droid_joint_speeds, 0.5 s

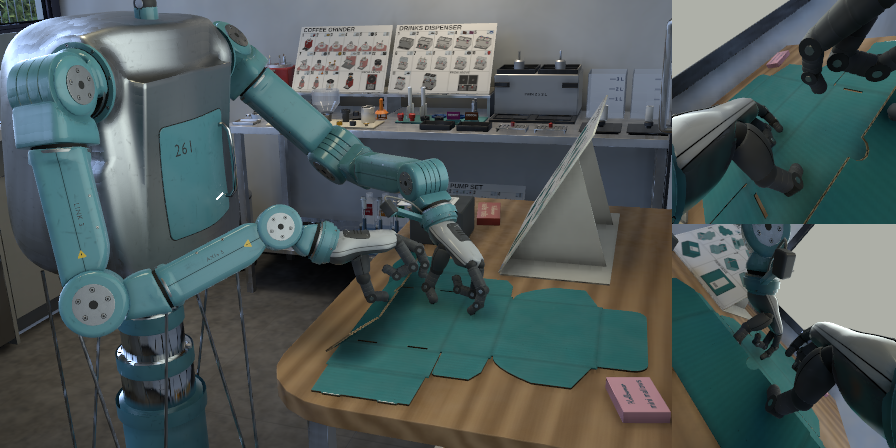R joints 16 15 -36 112 -4 -46 22, 507 -35 65, 46 21 -86, 78 36 50, 35, tips 15 14 114, 15 84 116, 6 43 74. L joints 49 16 -50 77 39 -56 26, 567 35 9, -10 -24 -96, -94 35 1, 38, tips 15 -10 115, 16 -84 116, 6 -43 74. Torso joints 300. Base. Camera 831 -1115 539, -35 88 -31, 93 36 -5

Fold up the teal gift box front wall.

[0.00, 0.00, 0.00, -0.01, 0.00, 0.01, 0.00, 0.54, 0.001, -0.013, 0.003, 0.000, 0.000, 0.000, 0.000, 0.000, 0.000, -0.02, -0.02, 0.04, 0.00, -0.02, -0.02, -0.03, 0.59, -0.001, 0.002, 0.000, -0.002, 0.002, 0.002, 0.000, 0.000, 0.000, -0.001, 0.000, 0.000, 0.000]
